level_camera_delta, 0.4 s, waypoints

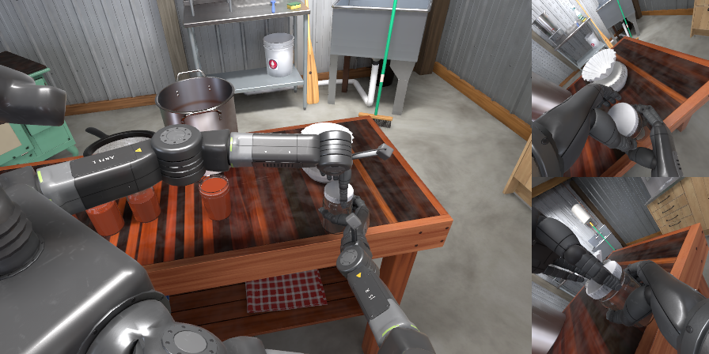R 144 662 676, -51 20 83, 85 -1 53, 67, tips 15 6 124, 21 88 125, 4 89 125, -12 90 122, -27 90 109. L 156 603 671, 12 99 0, -8 0 -100, 86, tips 15 4 124, 21 -97 126, 4 -98 126, -13 -98 121, -28 -98 106. Camera 736, -4 64 77, 100 6 0

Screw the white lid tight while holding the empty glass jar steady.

R500502499500500500485t500549487i498474497m501486499r500492500l499499500 L499501500500497500499t500499500i500500500m500500500r500501500l500500500
